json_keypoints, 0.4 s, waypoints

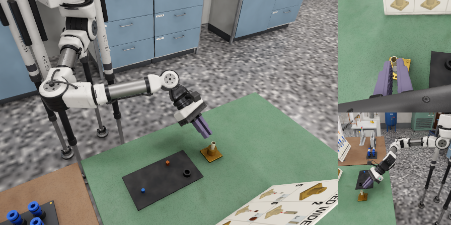R 876 61 895, 77 8 -63, 11 -99 0, 9. Camera 1161 -434 1496, -51 54 -68, 71 70 3
{"arm": {"points": [782.9, 50.8, 970.1, 874.2, 75.2, 894.7, 877.3, 46.1, 894.8]}}

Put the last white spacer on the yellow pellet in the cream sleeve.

{"arm": {"points": [801.6, 55.0, 966.4, 893.4, 74.8, 891.0, 895.5, 54.9, 891.1]}}
